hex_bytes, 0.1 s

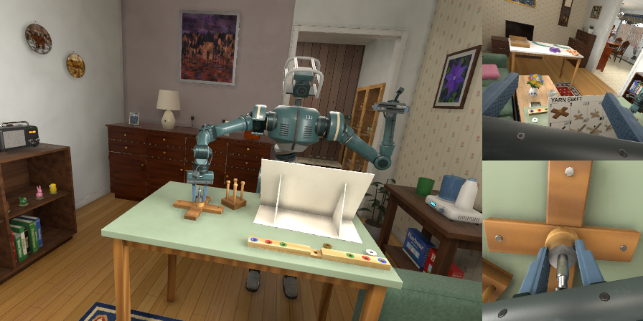R -147 433 993, 0 100 0, -99 0 -16, 33. L 673 -24 1113, -55 7 -83, -83 0 55, 110. Base. Camera 1264, 2 24 97, 100 -9 0

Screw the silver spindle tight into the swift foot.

8008008007FD7FDAA9FDE800800800800800800000800800800
